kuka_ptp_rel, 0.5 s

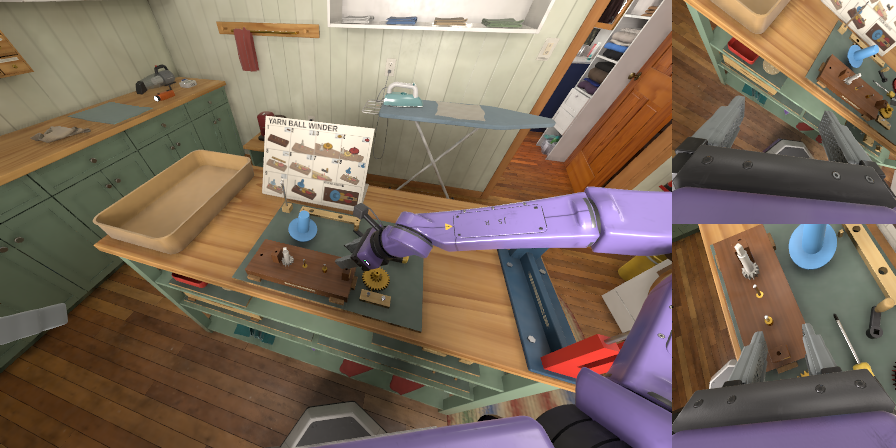R joints 134 47 41 129 81 28 17, 471 -73 120, 39 52 -76, 82 -57 2, 46. L joints 143 130 95 144 60 127 -22, 289 405 282, 65 -15 -74, -1 -98 19, 94. Torso joints 735. Base. Head -6 46. Camera 130 -8 592, 69 -8 -72, -11 -99 0

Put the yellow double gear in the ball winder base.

R: PTP_REL {A1 3.23, A2 16.33, A3 -6.56, A4 -0.51, A5 7.88, A6 11.94, A7 -32.43}
L: PTP_REL {A1 -0.05, A2 0.13, A3 -0.02, A4 -0.09, A5 -0.01, A6 -0.05, A7 -0.17}
